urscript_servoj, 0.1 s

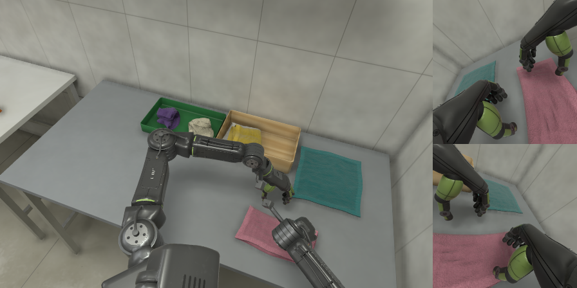R joints 96 7 -94 98 59 -80 94, 479 97 73, -1 12 -99, 100 5 -1, 57, tips 15 11 124, 21 83 125, 4 83 126, -13 83 122, -28 85 109. L joints 97 62 -95 102 94 -53 10, 512 232 73, -8 -9 -99, -85 53 2, 57, tips 15 -11 124, 21 -83 125, 4 -83 125, -12 -83 122, -28 -86 109. Torso joints 292. Base. Camera 41 -132 972, 34 58 -74, 88 -48 3
servoj([1.6818, 0.1277, -1.6351, 1.7023, 1.0303, -1.3919, 1.6403]) # right
rq_move(104) # right
set_thumb([0.015, 0.011, 0.124]) # right
set_index([0.021, 0.083, 0.125]) # right
set_middle([0.004, 0.083, 0.126]) # right
set_ring([-0.013, 0.083, 0.122]) # right
set_little([-0.028, 0.085, 0.109]) # right
servoj([1.6887, 1.0755, -1.6646, 1.7765, 1.6406, -0.9312, 0.1753]) # left
rq_move(103) # left
set_thumb([0.015, -0.011, 0.124]) # left
set_index([0.021, -0.083, 0.125]) # left
set_middle([0.004, -0.083, 0.125]) # left
set_ring([-0.012, -0.083, 0.122]) # left
set_little([-0.028, -0.086, 0.109]) # left
set_torso([0.292])
set_base([0.000, 0.000, 0.0000])

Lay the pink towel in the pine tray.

servoj([1.6906, 0.0971, -1.6307, 1.7324, 1.0250, -1.4751, 1.7637]) # right
set_thumb([0.015, 0.011, 0.125]) # right
set_ring([-0.013, 0.084, 0.122]) # right
set_little([-0.028, 0.086, 0.109]) # right
servoj([1.6970, 1.0408, -1.6712, 1.7193, 1.7855, -0.9383, -0.0378]) # left
rq_move(104) # left
set_middle([0.004, -0.082, 0.125]) # left
set_torso([0.289])
set_base([0.000, 0.000, -0.0002])
